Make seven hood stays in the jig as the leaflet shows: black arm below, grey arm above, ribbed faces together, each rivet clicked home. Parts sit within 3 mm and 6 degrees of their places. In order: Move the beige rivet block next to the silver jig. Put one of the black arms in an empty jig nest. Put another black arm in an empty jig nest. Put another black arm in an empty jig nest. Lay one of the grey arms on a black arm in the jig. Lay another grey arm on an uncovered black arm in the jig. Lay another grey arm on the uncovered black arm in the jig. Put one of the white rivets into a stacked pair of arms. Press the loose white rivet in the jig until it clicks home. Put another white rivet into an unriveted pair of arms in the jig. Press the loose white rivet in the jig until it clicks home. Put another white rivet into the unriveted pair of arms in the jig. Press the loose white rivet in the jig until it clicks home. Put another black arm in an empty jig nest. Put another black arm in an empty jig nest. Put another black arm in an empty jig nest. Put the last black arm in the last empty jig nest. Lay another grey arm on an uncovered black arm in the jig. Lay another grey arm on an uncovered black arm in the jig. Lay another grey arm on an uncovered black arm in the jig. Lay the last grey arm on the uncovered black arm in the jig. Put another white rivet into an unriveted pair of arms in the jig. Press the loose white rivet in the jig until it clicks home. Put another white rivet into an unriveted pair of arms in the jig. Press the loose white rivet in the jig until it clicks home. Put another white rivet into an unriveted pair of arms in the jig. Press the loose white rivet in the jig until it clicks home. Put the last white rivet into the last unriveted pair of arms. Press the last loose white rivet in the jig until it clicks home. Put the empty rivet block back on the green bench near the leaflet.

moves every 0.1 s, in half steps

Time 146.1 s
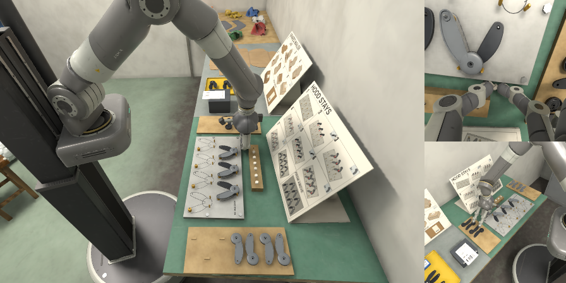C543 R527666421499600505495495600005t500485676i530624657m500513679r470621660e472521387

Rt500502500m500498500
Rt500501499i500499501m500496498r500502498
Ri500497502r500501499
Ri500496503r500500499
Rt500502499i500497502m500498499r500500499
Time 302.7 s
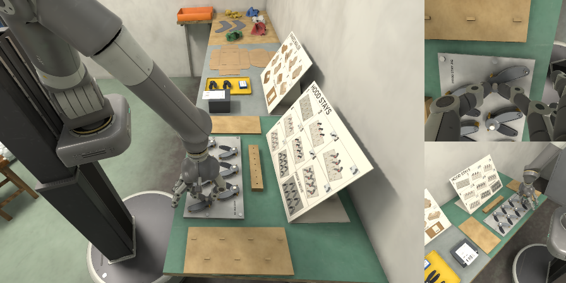C543 R489658353505599490400505504011t500481676i530601673m500515678r470611668e434506347

Rt500501500i500512493r500507495
Rt500501500i500518489m500502500r500510492
R501498498505500507500t500505500i500521486m500495500r500514488
R502494497516500515500m500495500
R505492497520500516500t500504500m500495500
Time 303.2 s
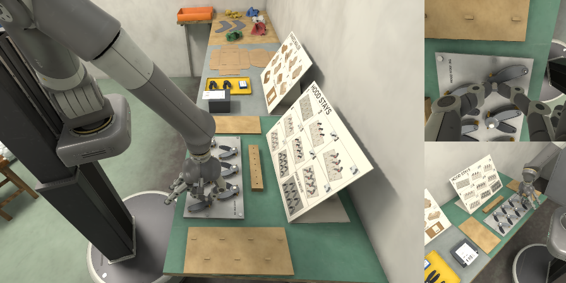C543 R489657352499600495400500505007t500483676i530622659m500514678r470619662e433509342

Rt500505500m500495500
Rm500495500
Rt500504500m500495500
R498502499t500502500m500499500
R498508499t500503499i500498502m500494498r500504496
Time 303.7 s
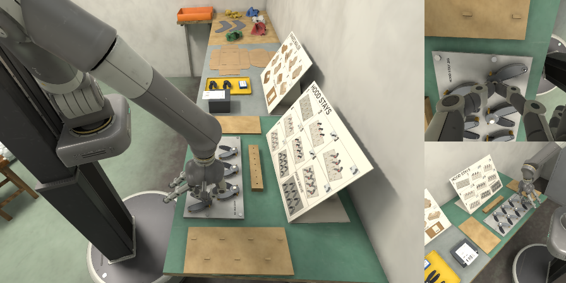C543 R489657352496600500400496504000t500488676i530624657m500509679r470619662e432511339

R499510502t500504499i500493506m500493497r500501500
R502510501t500504498m500493497r500498501
R500510500i500493506r500497502
R500512500i500493505r500494505
R500514500r500492506
